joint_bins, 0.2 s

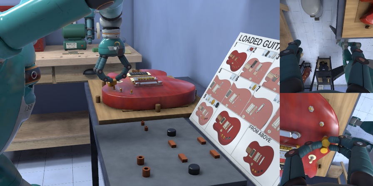R joints 139 46 -93 108 -67 77 66, 417 -1 933, 0 -1 -100, -94 -35 0, 14, tips 0 -19 130, 12 13 131, -12 13 131. L joints 112 121 -62 121 -63 102 -59, 340 417 1026, 1 0 -100, 0 -100 0, 126, tips 0 75 145, 12 -74 147, -12 -74 147. Torso joints 379. Base. Camera 366 -1059 1209, 13 95 -29, 99 -13 0

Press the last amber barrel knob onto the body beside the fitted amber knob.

127 128 128 128 127 128 128 0 128 128 128 128 128 128 128 128 128 128 128 128 128 128 128 128 255 128 128 128 128 128 128 128 128 128 128 128 128 128
